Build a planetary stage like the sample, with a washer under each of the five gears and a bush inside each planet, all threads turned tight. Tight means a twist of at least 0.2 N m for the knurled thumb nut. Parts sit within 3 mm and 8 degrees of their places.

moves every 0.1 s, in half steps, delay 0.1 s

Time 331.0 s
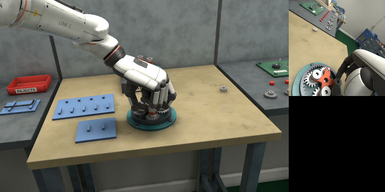C528 R501600411507600499599493487009t522545654i526586656m509564589r485561579l469559572e437505317

Rt501498500i499501500
Rt501498500i500502500
Rt501492501i499508499m500499505r501498503l500498503
Rt501492500i499510499m500498510r501499505l500497504
Rt501496500i499507500m500497511r501495507l500497508
Rm500499510r500498508l500500505
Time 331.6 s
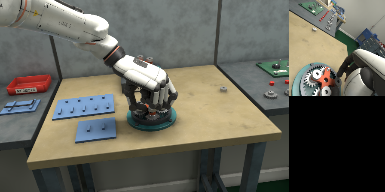C528 R501600411507600499599493486022t523536655i524596656m509562596r486559583l469557576e437505317

R499490498i500499500r499500506l501500503
R501470498t501501500i500499500m499501504r499501505l501500502
R510456508502496499500r500500503l501500502
R534464534501486502500r500500503l501500502
R555482557501478502500m500500501r500500502l501500502
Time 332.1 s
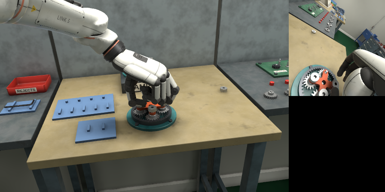C528 R502593413507600500599493489021t524537654i524596656m508562605r486557592l469557582e437505317

R565500569501474502500
R568506573501472502500l500499502
R565510571502474501500
R568508573504472501500
R568510573504472501500
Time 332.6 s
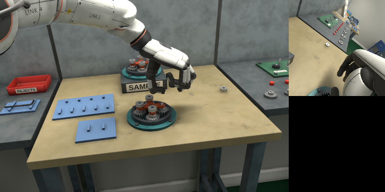C528 R520594432504600499599496513021t524537654i524596656m509562605r486557594l469556584e447515330

R565512571504474501500
R562516568504474501500
R556518561504476499500
R541524543504482499500
R523522525506488498500
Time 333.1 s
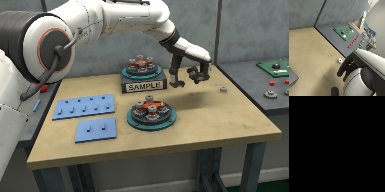C528 R535598449502600499594498535021t524537654i524596656m509562605r486557594l469556584e457528341

R509510510
R501500502504498499500
hold
hold
B500497500
